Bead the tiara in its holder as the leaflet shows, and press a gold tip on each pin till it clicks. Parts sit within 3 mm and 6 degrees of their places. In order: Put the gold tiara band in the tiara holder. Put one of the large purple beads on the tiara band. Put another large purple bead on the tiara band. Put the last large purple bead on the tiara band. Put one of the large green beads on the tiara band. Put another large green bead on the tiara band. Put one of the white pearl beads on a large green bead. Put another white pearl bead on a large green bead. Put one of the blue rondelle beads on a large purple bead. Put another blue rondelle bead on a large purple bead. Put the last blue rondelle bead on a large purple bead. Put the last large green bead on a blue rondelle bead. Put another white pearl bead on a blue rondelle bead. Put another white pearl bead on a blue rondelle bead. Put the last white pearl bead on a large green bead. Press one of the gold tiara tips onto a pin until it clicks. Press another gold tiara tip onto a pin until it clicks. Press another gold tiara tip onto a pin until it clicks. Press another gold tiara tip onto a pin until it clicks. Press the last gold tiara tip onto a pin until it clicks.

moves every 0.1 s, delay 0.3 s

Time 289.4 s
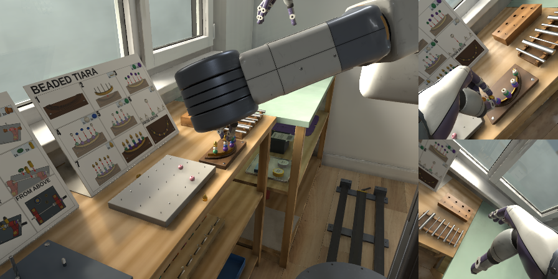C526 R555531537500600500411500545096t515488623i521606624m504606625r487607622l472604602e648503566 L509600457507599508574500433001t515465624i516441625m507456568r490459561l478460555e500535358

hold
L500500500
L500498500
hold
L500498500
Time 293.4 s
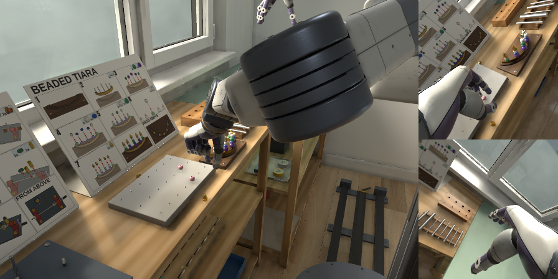C526 R555531537500600500411500545096t515488623i521606624m504606625r487607622l472604602e648503566 L498600420509599505554500416009t514470624i515436625m506457574r490460566l479461560e521521321

L498514495
L500507499
hold
hold
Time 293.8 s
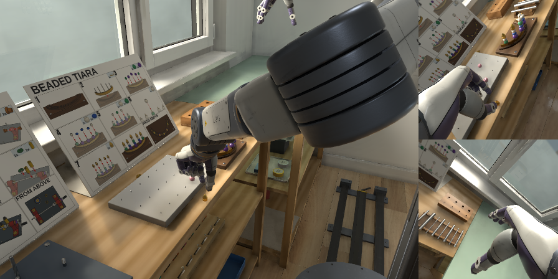C526 R555531537500600500411500545096t515488623i521606624m504606625r487607622l472604602e648503566 L494608409509599505547500412009t514470624i515436625m506457574r490460566l479461560e525520318

hold
L500507500
L499513499
L499517499e493503506
L500515499e493501506
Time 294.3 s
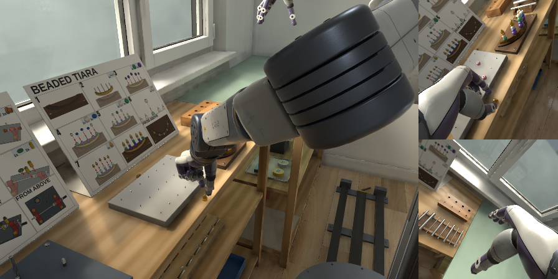C526 R555531537500600500411500545096t515488623i521606624m504606625r487607622l472604602e648503566 L494609409509599505547500412009t514470624i515436625m506457574r490460566l479461560e524521318

L500510500e495500504
Le498501502
hold
Lt501495500i501504500
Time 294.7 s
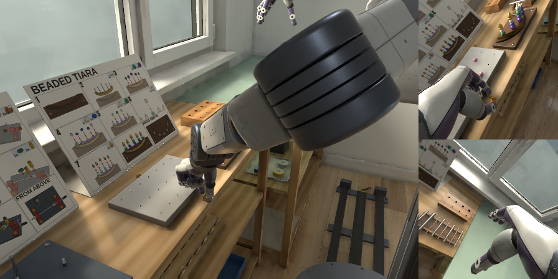C526 R555531537500600500411500545096t515488623i521606624m504606625r487607622l472604602e648503566 L494615409509599505547500412009t514470624i515436625m506457574r490460566l479461560e522521320

hold
Lt500495500i500504500
Lt500495500i500504500
Lt500495500i500504500
